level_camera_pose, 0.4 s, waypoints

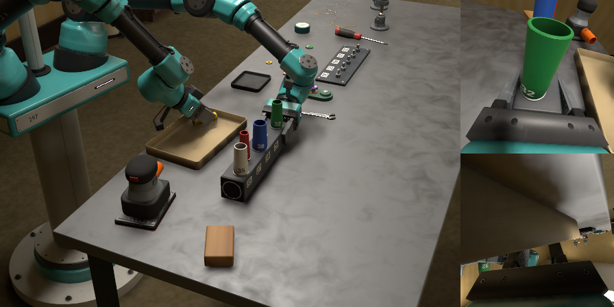R -86 842 1513, 64 69 32, -45 -1 90, 33. L 95 830 1384, -40 29 -87, -91 0 42, 60. Camera 872, -1 54 84, 100 2 0
R478710628564569532455499590033 L524708596460529413409500542060

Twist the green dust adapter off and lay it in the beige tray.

R481698626561572533434523572033 L524709596460529413409500542050
